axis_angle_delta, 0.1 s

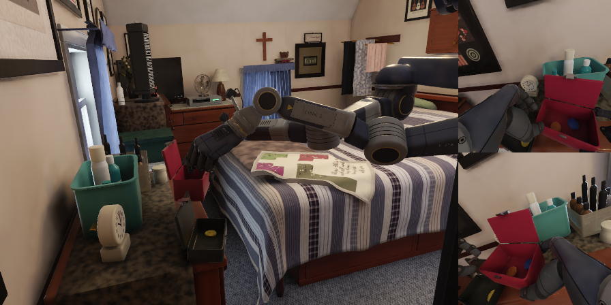R 735 -248 1028, 29 80 -53, 94 -34 0, 80, tips 15 2 125, 24 101 126, 6 91 126, -10 43 56, -22 42 51. L 738 -136 1098, 26 -39 -88, -93 -34 -12, 16, tips 15 -25 124, 15 -69 125, 6 -44 75, -10 -41 66, -21 -39 60. Camera 859 604 1365, -25 -92 -29, -96 28 -5

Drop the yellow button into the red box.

right position: 0.0 0.0 0.0; rotation: 0.70 -0.71 -0.04 0.1; gripper: 6.4; thumb: 0.2 3.5 -0.2; index: 0.0 -0.9 0.2; middle: 0.0 -2.1 -0.2; ring: 0.0 0.0 0.0; little: 0.1 -0.1 0.0
left position: -0.2 3.0 -2.8; rotation: 0.77 0.62 -0.12 8.3; gripper: 1.7; thumb: 0.0 0.1 0.0; index: 0.0 0.0 0.0; middle: 0.0 0.0 0.0; ring: 0.0 0.0 0.0; little: 0.0 0.0 0.0
